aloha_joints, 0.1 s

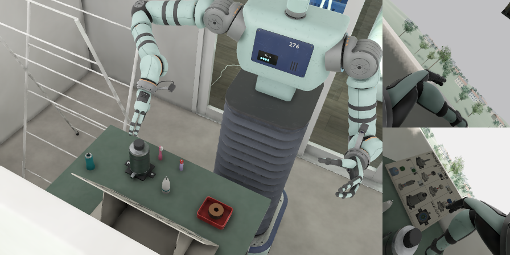R joints 0 78 -14 131 42 -54 60, 419 -338 229, 33 -8 -94, 92 24 30, 81, tips 12 -11 103, 20 89 104, 5 89 105. L joints 5 20 11 131 45 -44 101, 475 260 406, 64 -75 14, -76 -65 -1, 81, tips 13 10 103, 18 -89 104, 3 -89 105. Torso joints 345. Base. Camera 1198 174 1188, -64 -27 -72, -44 90 6
[0.089, 0.349, 0.198, 2.285, 0.785, -0.766, 1.763, 1.00, 0.013, 0.010, 0.103, 0.018, -0.089, 0.104, 0.003, -0.089, 0.105, 0.007, 1.363, -0.243, 2.289, 0.729, -0.950, 1.049, 1.00, 0.012, -0.011, 0.103, 0.020, 0.089, 0.104, 0.005, 0.089, 0.105, 0.345, 0.000, 0.000, 0.000]

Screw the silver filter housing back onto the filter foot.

[0.090, 0.348, 0.198, 2.284, 0.784, -0.767, 1.764, 1.00, 0.013, 0.010, 0.103, 0.018, -0.089, 0.104, 0.003, -0.089, 0.105, -0.034, 1.382, -0.203, 2.304, 0.685, -0.889, 1.023, 1.00, 0.011, -0.011, 0.103, 0.019, 0.089, 0.104, 0.005, 0.090, 0.105, 0.345, 0.000, 0.000, 0.000]
